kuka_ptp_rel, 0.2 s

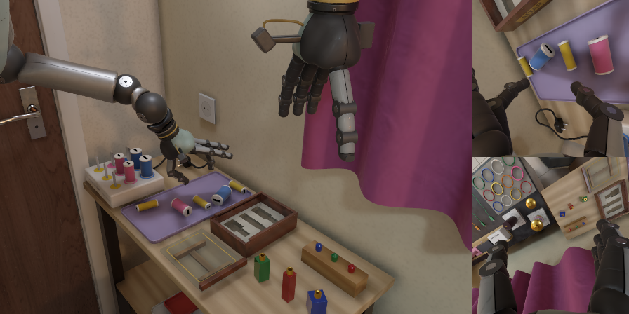R joints 120 22 -118 101 -69 25 76, 529 -109 452, 0 0 -100, 0 100 0, 126, tips 0 -75 145, 23 74 147, 0 74 147, -23 74 147. L joints -20 42 -3 104 -31 -46 55, 443 403 102, 46 7 -89, -89 5 -46, 62, tips 0 40 145, 23 -102 129, 0 -39 147, -23 -103 129. Torso joints 924. Base. Camera 283 -573 673, 24 85 -47, 96 -27 0

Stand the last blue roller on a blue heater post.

R: PTP_REL {A1 0.03, A2 0.05, A3 0.02, A4 0.10, A5 0.00, A6 -0.02, A7 0.05}
L: PTP_REL {A1 5.69, A2 2.15, A3 -6.20, A4 -3.63, A5 -0.08, A6 2.63, A7 -10.60}
L: GRIP(62.8)
